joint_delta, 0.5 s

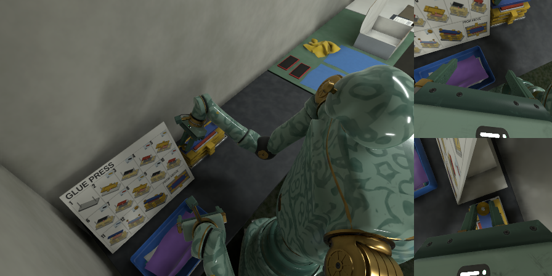R joints 31 -9 17 92 147 128 -107, 541 -205 111, 31 39 -87, 78 -62 0, 27. L joints 28 36 -28 130 92 -104 24, 401 110 213, 27 -57 -78, -90 -44 1, 110. Torso joints 382. Base. Camera 315 383 992, 13 -59 -80, -98 -21 0

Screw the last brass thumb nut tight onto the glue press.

R476453513548464437624489 L499500500500499501499500 B500500500
